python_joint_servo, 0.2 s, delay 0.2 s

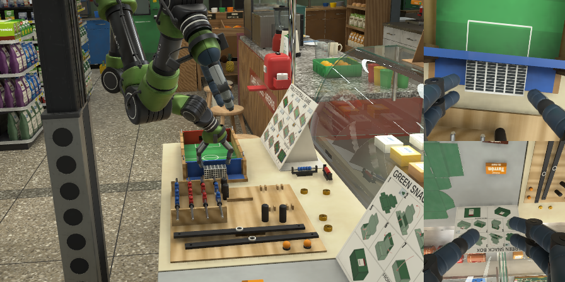R joints 64 27 121 0 -104 -150, 345 -665 1306, 35 2 -94, -6 100 0, 36, tips 0 -27 145, 12 26 147, -12 26 147. L joints -35 -15 97 -35 -58 -136, 375 103 888, -1 19 -98, 100 0 -1, 82, tips 0 49 145, 12 -49 147, -12 -50 147. Torso joints 823. Base. Camera 234 -1723 1559, 7 95 -31, 100 -8 -4
right.servo_j([1.122, 0.467, 2.109, 0.005, -1.807, -2.620])
right.gripper.move(0.036)
right.move_thumb(0.000, -0.027, 0.145)
right.move_index(0.012, 0.026, 0.147)
right.move_middle(-0.012, 0.026, 0.147)
left.servo_j([-0.615, -0.255, 1.687, -0.613, -1.005, -2.374])
left.gripper.move(0.082)
left.move_thumb(0.000, 0.049, 0.145)
left.move_index(0.012, -0.049, 0.147)
left.move_middle(-0.012, -0.050, 0.147)
torso.move(0.823)
base.move(0.000, 0.000, 0.000)

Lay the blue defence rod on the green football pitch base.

right.gripper.move(0.035)
left.servo_j([-0.769, -0.186, 1.722, -0.610, -1.152, -2.283])
left.gripper.move(0.047)
left.move_thumb(0.000, 0.030, 0.145)
left.move_index(0.012, -0.031, 0.147)
left.move_middle(-0.012, -0.032, 0.147)
